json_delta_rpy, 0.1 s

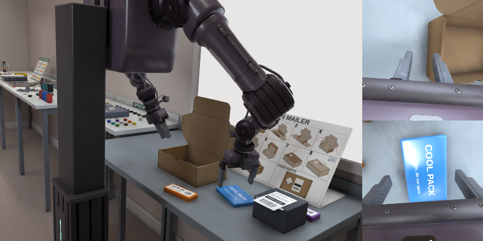R 376 -166 62, 6 20 -98, 95 -30 0, 110. L 383 270 118, 34 -30 -89, -4 -95 30, 34. Base. Camera -443 -874 505, 61 76 -22, 79 -61 6

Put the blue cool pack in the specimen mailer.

{"right": {"position": {"x": 0.3, "y": 0.1, "z": -0.6}}}
